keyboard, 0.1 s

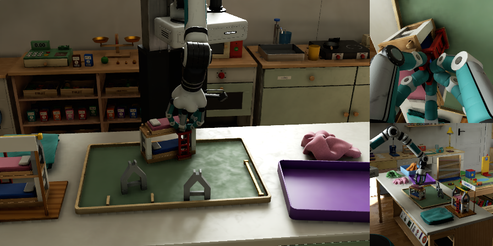R 0 574 1180, -12 96 27, -76 8 -64, 23, tips 0 -23 146, 11 -4 142, 6 10 142, -14 19 147, -11 -4 141. Base. Camera 703, 0 43 90, 100 0 0

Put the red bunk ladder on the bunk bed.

> x16 thumb 0 -1 1 ring -1 2 1
